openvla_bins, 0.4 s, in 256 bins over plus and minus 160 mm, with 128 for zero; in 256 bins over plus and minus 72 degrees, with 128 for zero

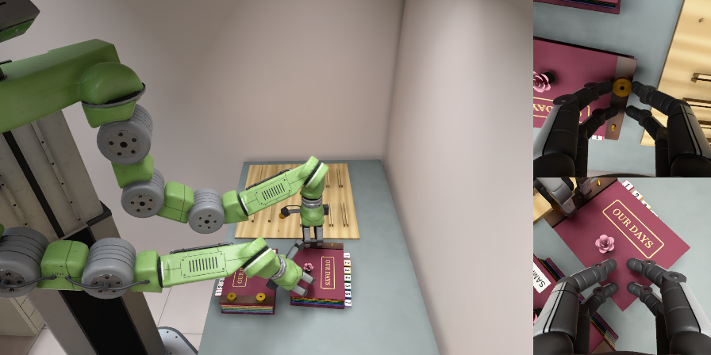R 97 285 1039, 49 42 77, 66 39 -64, 12, tips 18 -14 146, 18 14 147, -18 14 147, -18 -13 147. L 141 194 1167, 7 82 57, -2 -57 82, 20, tips 18 17 147, 18 -18 146, -18 -12 145, -18 13 145. Base. Camera 904, -7 -82 -57

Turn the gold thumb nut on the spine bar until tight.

128 128 128 128 128 128 24 128 128 128 128 128 128 128 128 128 128 128 128 123 135 120 134 198 177 9 128 128 128 128 129 128 128 128 128 128 128 128 128 128 128
